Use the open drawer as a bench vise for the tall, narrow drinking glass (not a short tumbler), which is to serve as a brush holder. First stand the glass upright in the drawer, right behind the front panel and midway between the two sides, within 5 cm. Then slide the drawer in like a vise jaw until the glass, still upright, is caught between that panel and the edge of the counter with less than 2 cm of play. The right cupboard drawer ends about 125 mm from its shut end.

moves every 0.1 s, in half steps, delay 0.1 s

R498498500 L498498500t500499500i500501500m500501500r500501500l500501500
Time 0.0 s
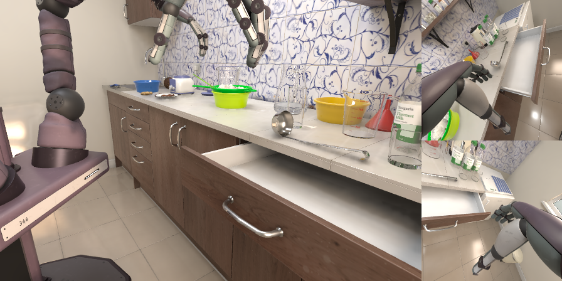C517 R499500335500600500599500484114t515476637i521609641m504609641r487610636l472611618e381457339 L478495463500600500401500516114t515524637i521391641m504391640r487390636l472389618e364456489

L508500502498498500500t500489502i500512500m500512500r500512500l501510503
L526502507496494498500
L555506512492486496500t500494502i500499500m500499500r500505500l500503501
L581508518490478494500t500486502i500504500m500501500r500503500l500502500
L601510521486470493500t500497501i500501500m500501500r500502500
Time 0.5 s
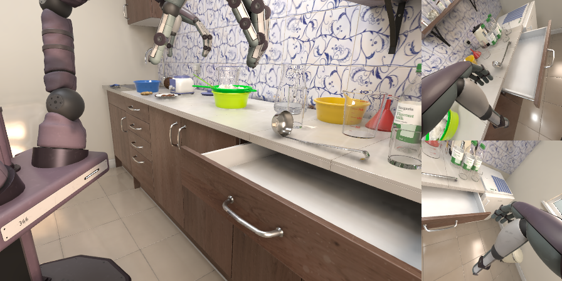C517 R499500335500600500599500484114t515476637i521609641m504609641r487610636l472611618e381457339 L486496464501600496401502510098t515511641i521399641m504397641r487401636l473398621e369455489

L613512523482464491500t500488501i500509500m500507500
R496498500 L615512525478460491500t501477501i499514501m500509500
L611512525477460489500t501471500i499516500m500509499
L605510523477458489500t500515498i500495500m500498500
L603510521477458489500i501488499m500495500
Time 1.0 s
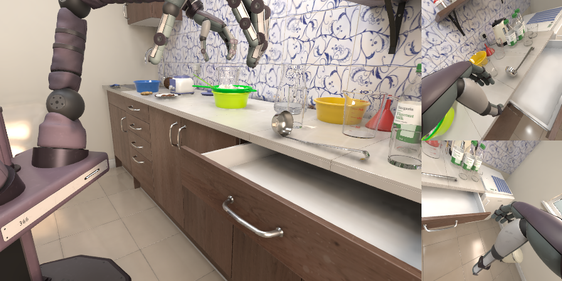C517 R499500335500600500599500484114t515476637i521609641m504609641r487610636l472611618e381457339 L510499468510598483402507482063t516489642i520414641m504408640r488403636l473400621e387455489

L601510519477458489500
L599512520477458489500
L597512520479458489500t500502499
L597512520479458489500
L601512519477460489500
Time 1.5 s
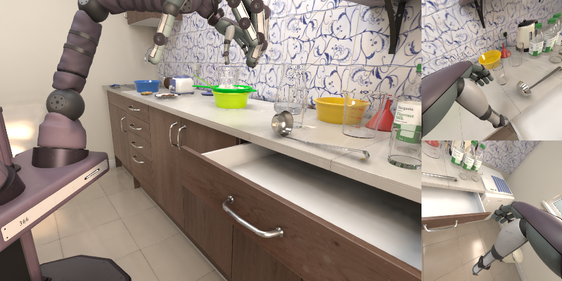C517 R499500335500600500599500484114t515476637i521609641m504609641r487610636l472611618e381457339 L532501472523593473413508452094t515512640i521403640m504404640r488403636l473400621e402459488

L603512519477460489500
L607512521477458489500
L613514521479458489500
L619520521479460489500
L623526521480462491500
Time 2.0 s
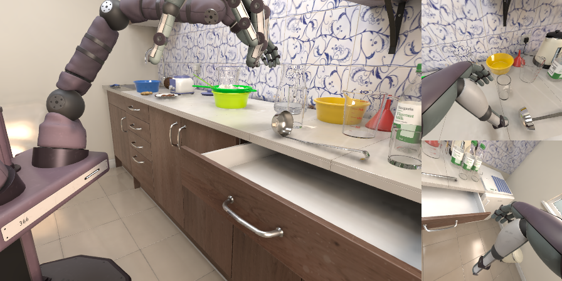C517 R499500335500600500599500484114t515476637i521609641m504609641r487610636l472611618e381457339 L556504476538586467431503428094t515513639i521403640m504404640r488403636l473400621e422467485

L617530521484470493500
L607532519492480494500
L585530514
L561526511
L534516506
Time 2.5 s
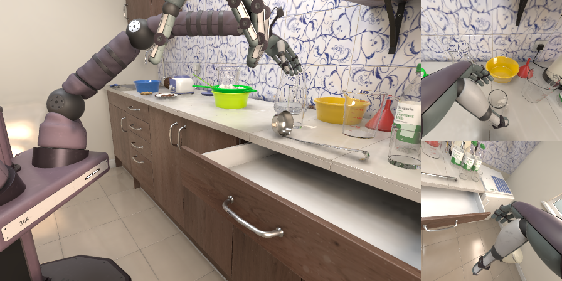C517 R499500335500600500599500484114t515476637i521609641m504609641r487610636l472611618e380457339 L578510480545583467442500419094t515513639i521403640m504404640r488403636l473400621e443483478

L514508505500500498500
hold
hold
hold
hold
hold
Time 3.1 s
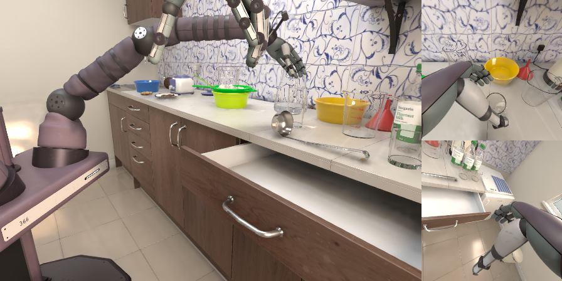C517 R499500335500600500599500484114t515476637i521609641m504609641r487610636l472611618e380457339 L580512481546583467442500419094t515513639i521403640m504404640r488403636l473400621e446486477

L496496498
L496494498
hold
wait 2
L498500498t500498500i500502500m500501500r500501500
L498514500t500487500i500512500m500512500r500512500l500511500
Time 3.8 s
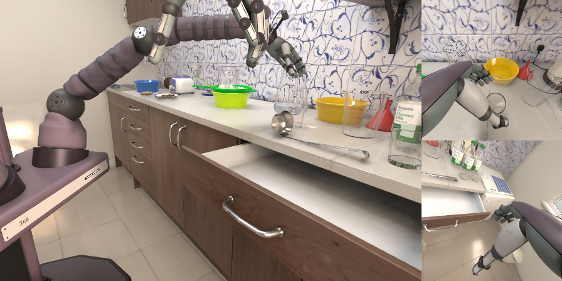C517 R499500335500600500599500484114t515476637i521609641m504609641r487610636l472611618e380457339 L580511480546583467442500419094t515512639i521404640m504404640r488403636l473400621e446486477

L500530502t500487500i500512500
L500550504t500488500i500512500m500512500r500512500l500510499
L500564502t500488500i500512500m500512500r500512500l500510500e497502518
L500568500t500492500i500507500m500507500r500507500l500507500e497502516
L498562500t500492500i500504500m500501500r500504500l500506500
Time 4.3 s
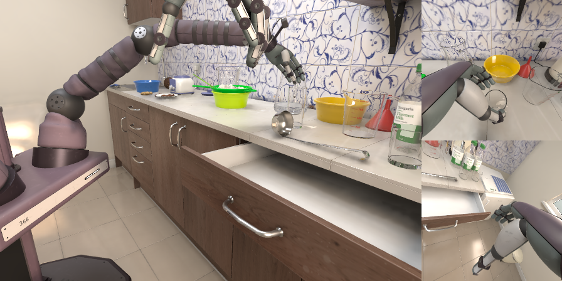C517 R499500335500600500599500484114t515476637i521609641m504609641r487610636l472611618e380457339 L581520481546583467442500419056t515493640i521422641m504422640r488421636l473417621e445485479

L498550500t500492499i500503499m500500499r500502500l500504500
L498544500t498493500i500502500
L500536500t498493500m500501500
Lt499493500i499506499
L498506500t499489499i499509498m500503500r500503500l500503500
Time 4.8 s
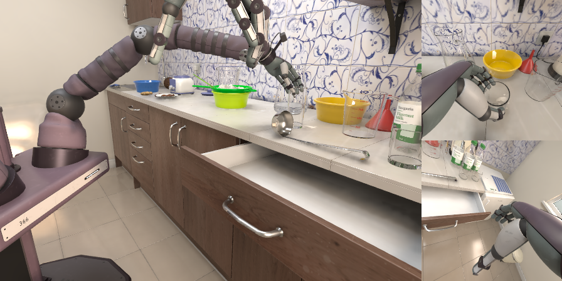C517 R499500335500600500599500484114t515476637i521609641m504609641r487610636l472611618e381457339 L581528481546582467442500419057t516493640i522420641m504421640r488424636l473422621e444485480

Lt499487499m500504500
Lt500486499i499510499
Lt500485499
Lt500484499i499511499
Lt500483498m500505499
hold
Lt500482498i499513498
Lt500481498m500506499
Lt500480498i499514498
R498506504498498500500 L496496498t500479497i499515497
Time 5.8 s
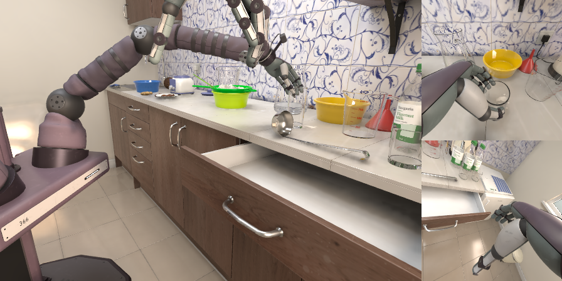C517 R499500335500600500599500484114t515476637i521609641m504609641r487610636l472611618e381457339 L581528481546582467442500419056t517492640i521421641m504422640r488427636l473425621e444485480

R500518508498492498500 L496480494t500478497
R501532514496488498500 L491454486t500476497i499516497m501507499
R501542518494484496500 L489420476
R499550522494480496500 L482392467500502498500t503475496i499517496m501508498
R499556526494478494500 L478378457500506500500t503474496i499518496
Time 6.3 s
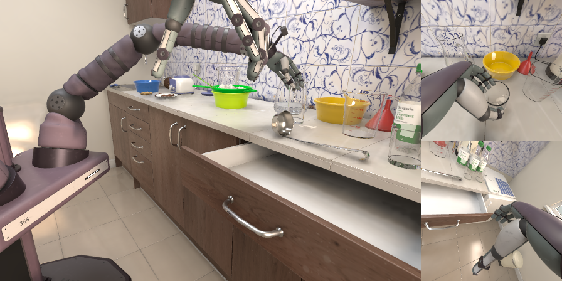C517 R500507338501600497600498492114t515476637i521609641m504609641r487610636l472611618e379457339 L579518478546583467442500419056t515492640i521421641m504421641r488427636l473425621e443483478

R501562528494476494500 L471382441500510500500t504473495m500509497
R503568530492474492500 L464400420500516500500t504472495i498519496
R501572530492472490500 L457428398500520500500t503471495
R501576532493472488500 L451458384500522500500t503470495i499520496
R502580534495470486500 L448480376500524500500t502469494i499521495m501509498e464462496
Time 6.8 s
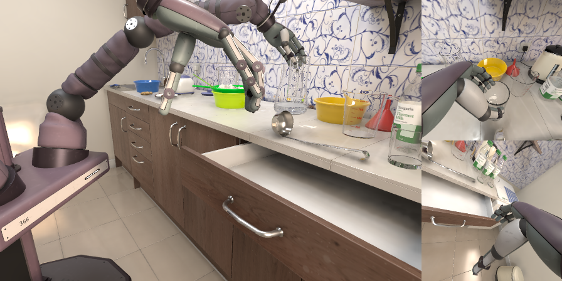C517 R501521344508599492599493512114t515476637i521609641m504609641r487610636l472611618e379457338 L572500460542583462433500426055t516491640i521421641m504422640r488427636l473425621e439478473

R502584534497468484500 L448490374500524500500t503468494m501510498e466466498
R502586534499468482500 L448494372498526500500t503467493i499522495e472472495
R501588532501468480500 L448496370498528500500t503466493e475478489
R501590530503468480500 L448498372500528500500t503465492i499523494m501511497e481482487
R501590528505468478500 L450498376500528500500
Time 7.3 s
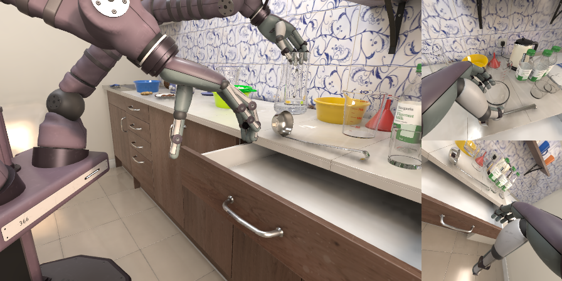C517 R503540351522597494592481534114t515476637i521609641m504609641r487610636l472611618e381458337 L562499433534583455420500440055t516491640i521420641m504422641r488427636l473425621e433471472

R501586526507470478500 L453500382500526500500t503463492i499525494
R501578520511474479500 L455504392500524500500
R501570518513478481500 L458508402500522500500
R503568514515478479500 L460520404498522500500t503465492i499524494
R505574516519478477500 L457536400498524500500t502466492i499523494
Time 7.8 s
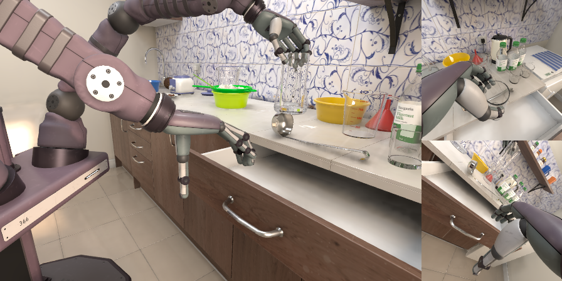C517 R504558356537592508579464550114t515476637i521609641m504610641r487610636l472611618e387464326 L552502408525583450410500456055t516491640i521420641m504422641r488427636l473425621e431469468

R505580514523480477500 L455558398498524500500t502467493m500511497
R505580514527484477500 L458576404500524500500i498523495
R503578512527486479500 L462594420500522500500t503468494i498522495
R504576510525490481500 L467610435500520500500e514512493
R504570508523492483500 L472622453500516500500e516514493
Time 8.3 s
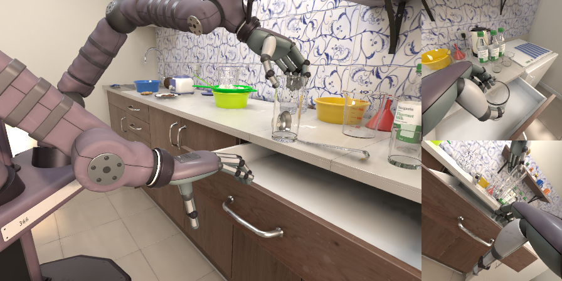C517 R506572360548583527567445550114t515476637i521609641m504610641r487610636l472611618e396480309 L545518390517583447405500470055t517491640i520420641m503422641r488427636l473425621e431469466

R504566508521496485500 L477630469e516514489
R504558506519498487500 L481630481e515512481
R502552506517500487500 L485632487498502500500t502467493i500523495e519514475
R502536504 L488628493e525520477
R500520504 L488618497e529526487
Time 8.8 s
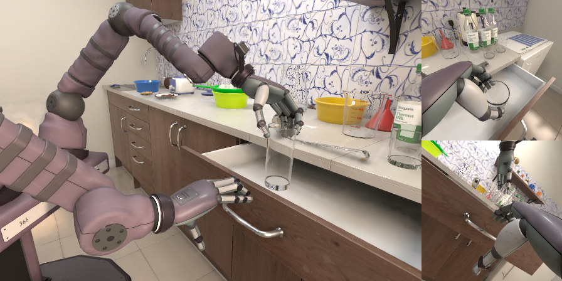C517 R508584361555574539560433543114t515476637i521609641m504609641r487610636l472611618e402496300 L541546385515583446404500474055t517491640i521420641m503422640r488427636l473425621e435472462

R500506502502500498500 L488596497
L490570498
L492542500
R498498502 L496518502
hold
